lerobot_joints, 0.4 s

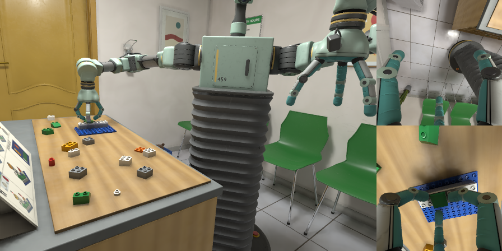R joints 100 122 -107 106 -130 101 42, 134 -645 52, -3 -2 -100, -5 100 -2, 41, tips 0 -30 133, 24 13 133, -25 14 133. L joints 104 44 -87 102 -121 124 -74, 481 226 250, 0 0 -100, 0 -100 0, 142, tips 0 82 147, 71 -41 147, -71 -41 147. Torso joints 340. Base. Camera 1025 23 298, -95 -20 -23, -22 97 6
{"right_j1.pos": 99.6, "right_j2.pos": 121.5, "right_j3.pos": -107.1, "right_j4.pos": 106.4, "right_j5.pos": -130.2, "right_j6.pos": 101.1, "right_j7.pos": 42.0, "right_grip.pos": 29, "right_thumb_x.pos": 0.0, "right_thumb_y.pos": -30.4, "right_thumb_z.pos": 133.0, "right_index_x.pos": 24.1, "right_index_y.pos": 12.9, "right_index_z.pos": 132.8, "right_middle_x.pos": -25.1, "right_middle_y.pos": 13.5, "right_middle_z.pos": 132.6, "left_j1.pos": 104.0, "left_j2.pos": 43.8, "left_j3.pos": -87.4, "left_j4.pos": 102.2, "left_j5.pos": -120.7, "left_j6.pos": 124.0, "left_j7.pos": -73.5, "left_grip.pos": 100, "left_thumb_x.pos": 0.0, "left_thumb_y.pos": 82.0, "left_thumb_z.pos": 146.6, "left_index_x.pos": 71.1, "left_index_y.pos": -41.0, "left_index_z.pos": 146.5, "left_middle_x.pos": -71.1, "left_middle_y.pos": -41.0, "left_middle_z.pos": 146.5, "t1.pos": 339.5, "forward.pos": 0.0, "left.pos": 0.0, "turn_left.pos": 0.0}

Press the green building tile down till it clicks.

{"right_j1.pos": 99.1, "right_j2.pos": 121.6, "right_j3.pos": -106.2, "right_j4.pos": 106.6, "right_j5.pos": -130.1, "right_j6.pos": 101.6, "right_j7.pos": 41.9, "right_grip.pos": 20, "right_thumb_x.pos": 0.0, "right_thumb_y.pos": -22.5, "right_thumb_z.pos": 133.0, "right_index_x.pos": 16.4, "right_index_y.pos": 9.5, "right_index_z.pos": 132.8, "right_middle_x.pos": -16.9, "right_middle_y.pos": 9.6, "right_middle_z.pos": 132.6, "left_j1.pos": 104.0, "left_j2.pos": 43.8, "left_j3.pos": -87.4, "left_j4.pos": 102.2, "left_j5.pos": -120.7, "left_j6.pos": 124.0, "left_j7.pos": -73.5, "left_grip.pos": 100, "left_thumb_x.pos": 0.0, "left_thumb_y.pos": 82.0, "left_thumb_z.pos": 146.6, "left_index_x.pos": 71.1, "left_index_y.pos": -41.0, "left_index_z.pos": 146.5, "left_middle_x.pos": -71.1, "left_middle_y.pos": -41.0, "left_middle_z.pos": 146.5, "t1.pos": 339.5, "forward.pos": 0.0, "left.pos": 0.1, "turn_left.pos": 0.0}
